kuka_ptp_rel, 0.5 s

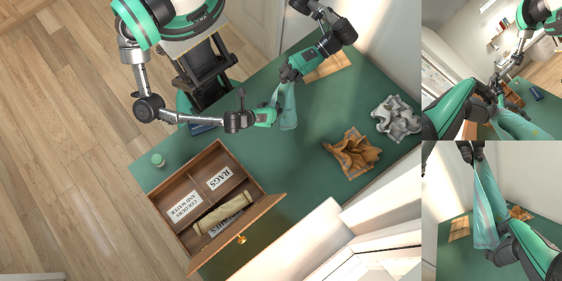R joints 39 26 -41 93 82 -64 11, 450 38 990, -44 54 -72, 76 65 1, 14, tips 15 32 124, 23 61 125, 6 61 125, -10 41 66, -21 39 59. L joints 59 31 -29 86 109 -93 -53, 472 80 1170, -6 -42 -91, 15 89 -42, 0, tips 16 -45 121, 23 -54 124, 5 -54 124, -10 -43 56, -22 -42 51. Torso joints 334. Base. Camera 867 -359 2203, -34 11 -93, 58 80 -12

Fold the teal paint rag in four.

R: PTP_REL {A1 0.75, A2 -0.59, A3 0.36, A4 -2.70, A5 0.91, A6 -0.45, A7 -2.08}
R: GRIP(13.9)
